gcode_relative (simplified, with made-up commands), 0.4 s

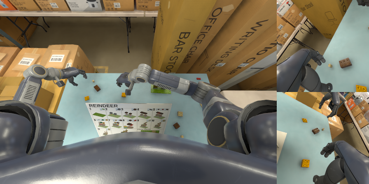R 390 87 919, 0 0 -100, 45 90 -1, 61, tips 15 9 124, 23 84 125, 6 85 125, -10 40 66, -22 39 59. L 443 400 913, 0 0 -100, -82 57 0, 60, tips 15 -9 124, 24 -84 126, 6 -84 125, -10 -40 66, -22 -39 59. Base. Head 0 66. Camera 93 2 1508, 41 0 -91, 0 -100 0

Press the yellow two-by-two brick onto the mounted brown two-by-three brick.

T1 G91 G1 X-6.0 Y22.6 Z-55.8 A-0.3 B-0.2 C15.2 S60.4
T2 G91 G1 X0.0 Y0.3 Z-0.2
